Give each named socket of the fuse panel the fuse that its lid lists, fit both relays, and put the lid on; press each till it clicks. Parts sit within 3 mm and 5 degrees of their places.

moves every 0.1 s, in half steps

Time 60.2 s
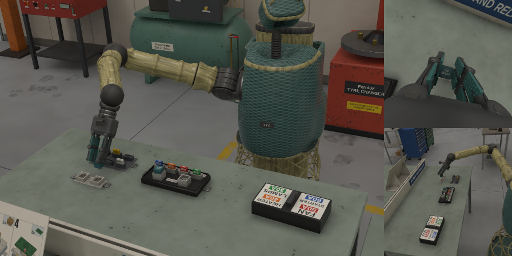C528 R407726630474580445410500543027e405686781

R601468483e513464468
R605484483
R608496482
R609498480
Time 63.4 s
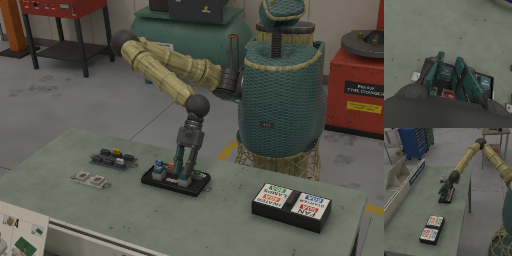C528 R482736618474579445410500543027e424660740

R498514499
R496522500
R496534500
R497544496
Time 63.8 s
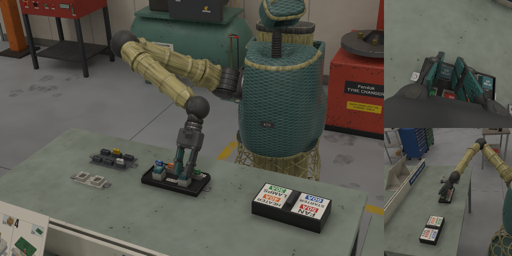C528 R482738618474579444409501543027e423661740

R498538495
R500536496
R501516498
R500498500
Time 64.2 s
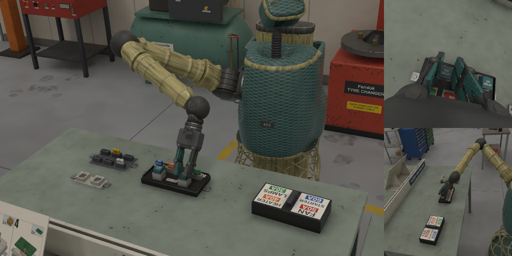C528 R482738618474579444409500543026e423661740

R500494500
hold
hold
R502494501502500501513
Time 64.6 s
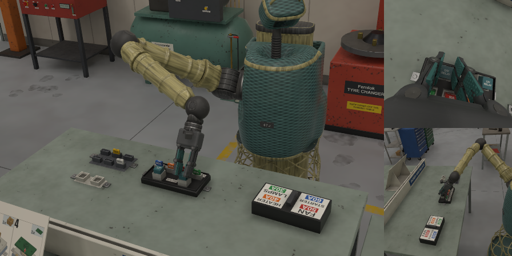C528 R482738618474579445409500542026e424661740

hold
hold
hold
hold
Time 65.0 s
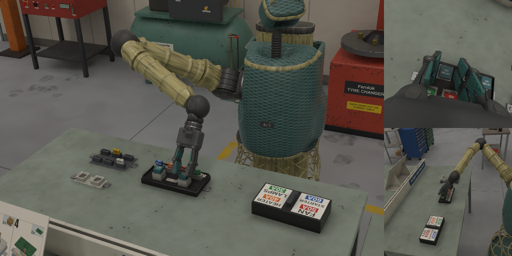C528 R482737618474579445409500542040e424660740

hold
hold
R500478500
R506458496e504490506
R535454487
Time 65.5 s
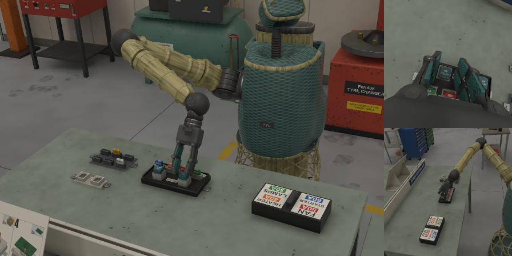C528 R483733618474579445409500542040e424659740

R565468473
R589480460
R601490454500502500503
R604496456
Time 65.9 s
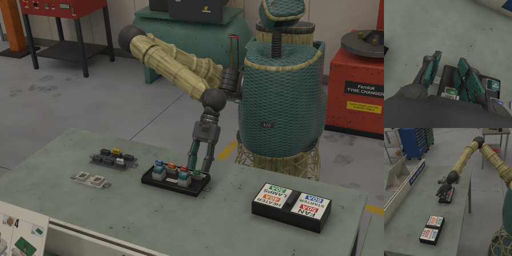C528 R500728610474580446410500543041e436651727

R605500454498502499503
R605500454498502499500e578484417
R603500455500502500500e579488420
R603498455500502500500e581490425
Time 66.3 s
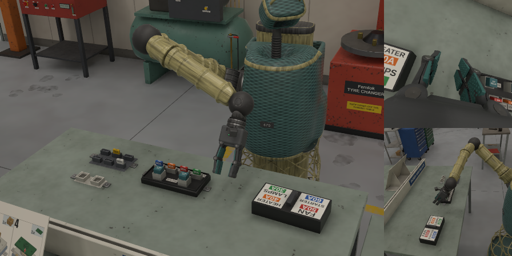C528 R522728600473580446411500545044e453647710

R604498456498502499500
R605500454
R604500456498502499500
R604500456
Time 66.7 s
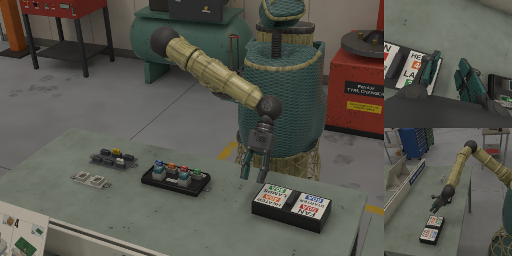C528 R541728592472579446411500546044e472646695

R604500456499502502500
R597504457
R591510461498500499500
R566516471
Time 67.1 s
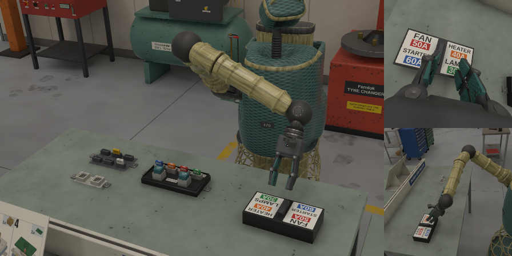C528 R563729583470579447412499548044e491647683

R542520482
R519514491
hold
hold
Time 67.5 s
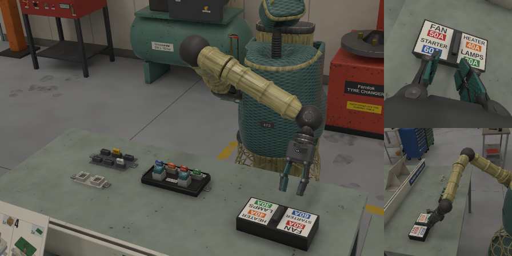C528 R571732579471579446412500548044e496649680

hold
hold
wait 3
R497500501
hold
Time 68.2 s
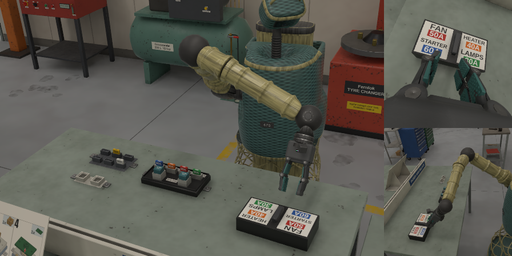C528 R571732579471579446412500547044e496649680

hold
hold
R492500485
R479500468
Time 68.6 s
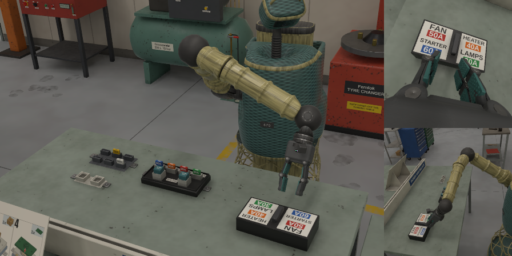C528 R570732578471579446412500547044e496650680

R465502453
R458500443
R456498442500498500500
R459500446
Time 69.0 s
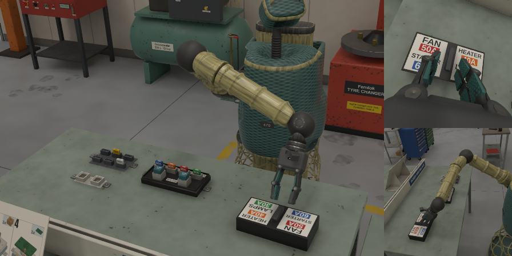C528 R562732567471579446412500547044e493654677

R469500457
R479500470
R490498484
hold
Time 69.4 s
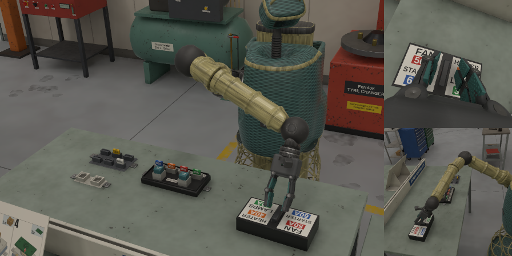C528 R557732560472579446412500547044e492657675

hold
hold
hold
R502512501
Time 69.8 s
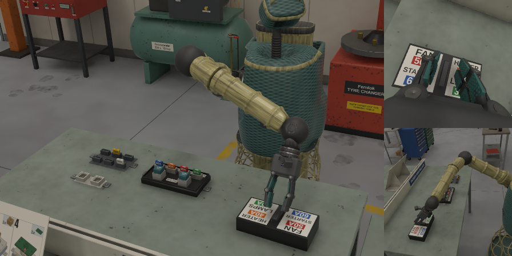C528 R557732560472579446411500547044e492657675

R503522504500500500488
R504528502
R502522501500500500490
R500514500
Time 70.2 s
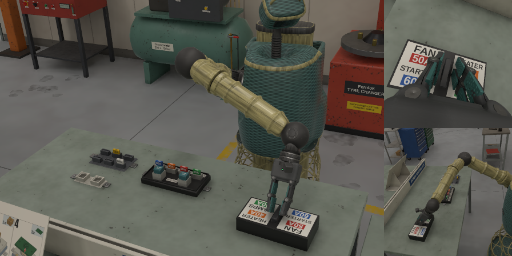C528 R557736560472579446412500547029e492659674

R500508500
hold
hold
R500498500500500500472
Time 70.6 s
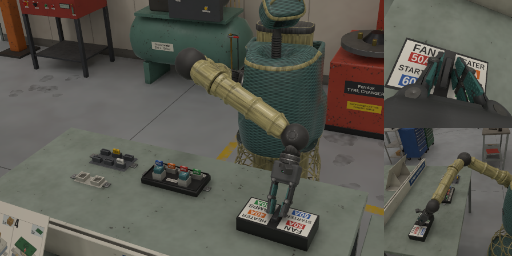C528 R557738560472579446411500546028e492659674

hold
hold
hold
hold
hold
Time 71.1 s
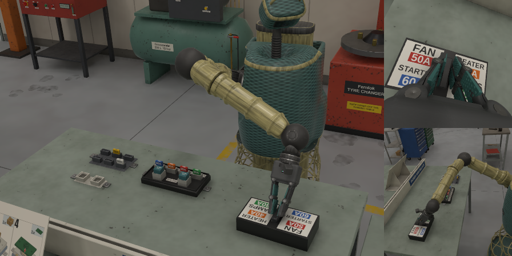C528 R557738560472579446411500547017e492659674

R499476502
R498450504
R490424513
R477414520
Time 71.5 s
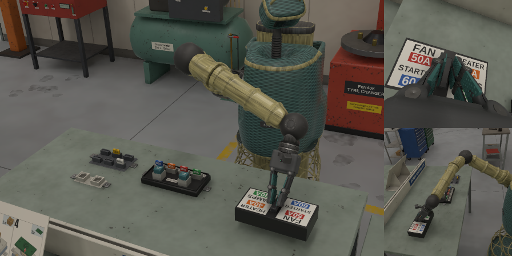C528 R556729561472579446411500547017e491656677

R457420535
R441436552
R427458563500498500500
R420478567
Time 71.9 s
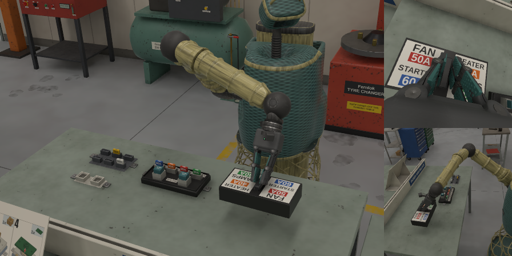C528 R542715573472579445411500545017e479648688

R418492568
R417498569502500501500e415496564
R417500569
R417502569
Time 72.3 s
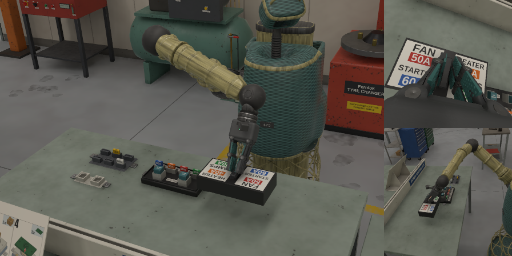C528 R525714587473579445411500545017e461646703

R417502569500500500500
R419500570500498500500
R416500571
R417500569
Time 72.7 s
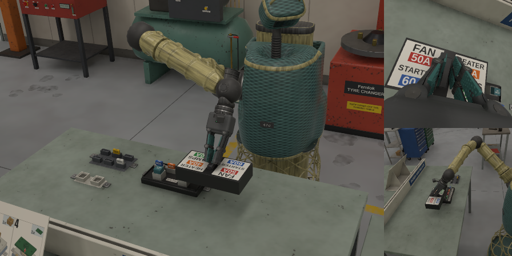C528 R507714602473579444410501544017e445647720

R419500570502500501500
R417500569
R417502569502498501500
R419504570e434540589
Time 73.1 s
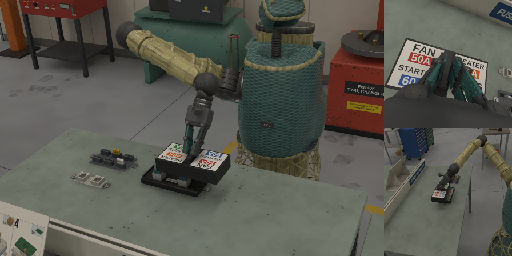C528 R489715617474579444410500543017e430652739

R420512568
R422522563
R442540548
R466554530
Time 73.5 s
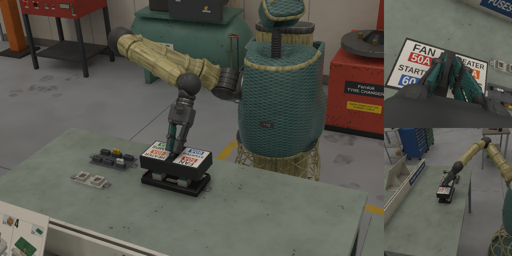C528 R475721629474579444410500543017e418662756

R485554513
R496542503
R502522501
R502506501
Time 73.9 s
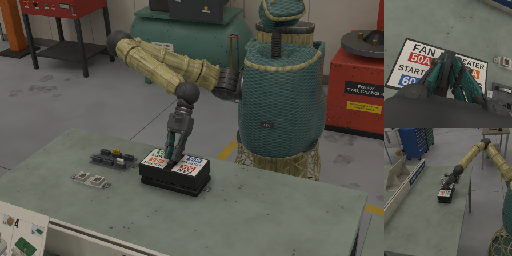C528 R474729630474579445410500543017e416665756

hold
hold
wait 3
R503498499
hold
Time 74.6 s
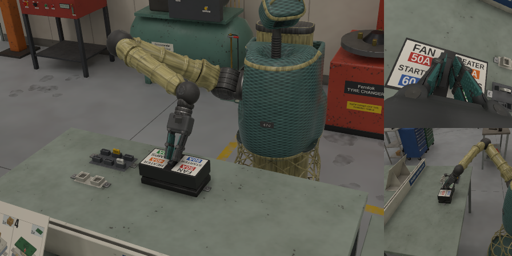C528 R474729630474579445410500543017e416665756

hold
hold
R502502501
R503508499
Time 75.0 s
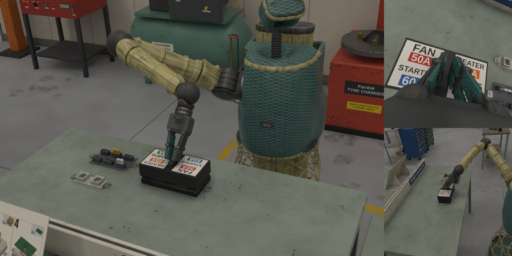C528 R474729630474579445410500543017e416665756

R501512498
R500512500
hold
hold
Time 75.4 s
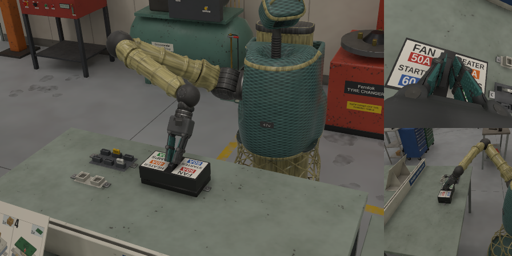C528 R474731630474579445410500543017e416666755

hold
R502508501
R502516501
R502522501
R502530501
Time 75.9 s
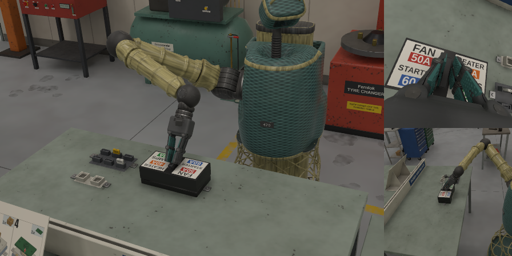C528 R474732630473579445410500543017e416666755

R500532500
R500528500
R502512501
R502498501
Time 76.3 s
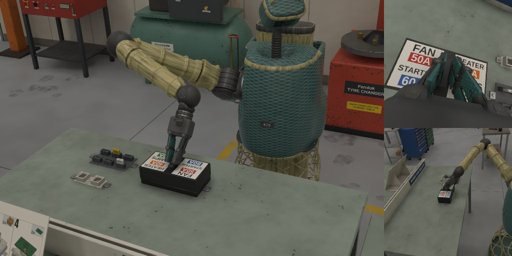C528 R474732630473578444410500543017e416666755

R502494501
hold
hold
R502494501503500499519
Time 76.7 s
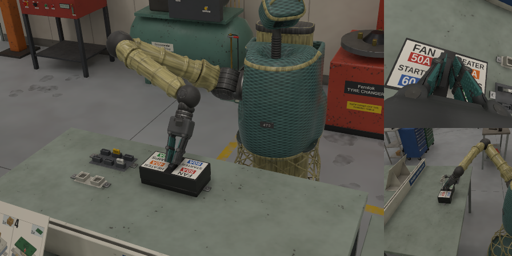C528 R474732630473579444410500543017e416666755

hold
hold
hold
R500492500500500500508
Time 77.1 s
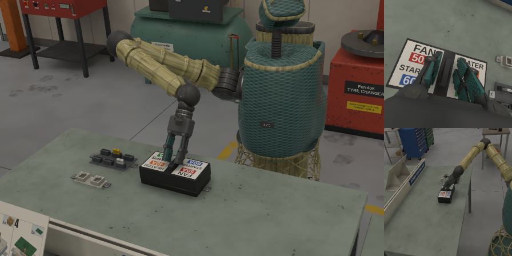C528 R474731630474579445410500543036e416665755

R502472501
R504450506500500500521e503492512
R508432515
R513426528500500500536
